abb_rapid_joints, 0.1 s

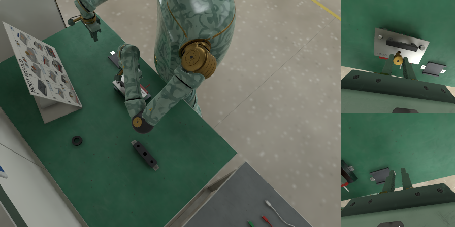R joints 46 39 -47 109 109 -137 -103, 431 -220 133, -1 0 -100, 43 -90 -1, 18. L joints 54 26 -75 130 111 -139 -3, 285 76 132, -1 0 -100, 50 -86 -1, 25. Torso joints 373. Base. Camera 345 720 1162, -18 -39 -90, -97 23 10
T_ROB_R: MoveAbsJ [46.3,39.1,-46.8,109.4,109.0,-136.5,-102.7], vmax, fine, tool0;
T_ROB_R: g_MoveTo 18.3;
T_ROB_L: MoveAbsJ [54.1,26.4,-75.0,130.0,111.2,-138.7,-3.2], vmax, fine, tool0;
T_ROB_L: g_MoveTo 24.9;
Set_torso [373.2];
Set_base [0.0,0.0,0.0];

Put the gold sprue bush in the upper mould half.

T_ROB_L: MoveAbsJ [52.4,26.6,-74.8,129.5,109.1,-138.4,-4.6], vmax, fine, tool0;
T_ROB_L: g_MoveTo 0.0;
